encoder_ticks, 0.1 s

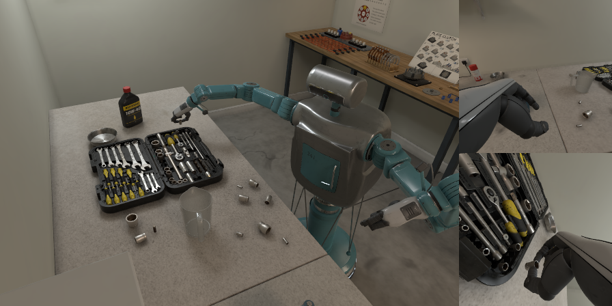R joints 129 103 -106 91 56 -64 5, 414 -724 924, -13 -41 -90, 94 -34 2, 4, tips 18 33 107, 18 59 108, 7 45 64. L joints 86 62 -15 81 96 -102 27, 519 394 1143, -6 -61 -79, -100 9 0, 17, tips 15 -24 124, 15 -70 126, 7 -43 74. Torso joints 193. Base. Camera 1230 618 1807, -54 -62 -57, -76 65 1
3520,3220,838,3087,2685,1323,2103,4,18,33,107,18,59,108,7,45,64,3021,2748,1879,2966,3137,889,2354,17,15,-24,124,15,-70,126,7,-43,74,193,0,0,2048

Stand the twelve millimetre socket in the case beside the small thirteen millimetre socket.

3503,3209,827,3125,2654,1334,2128,0,18,34,105,19,55,106,7,44,65,3021,2748,1880,2966,3138,889,2354,16,15,-25,124,15,-69,126,7,-43,74,193,0,0,2048
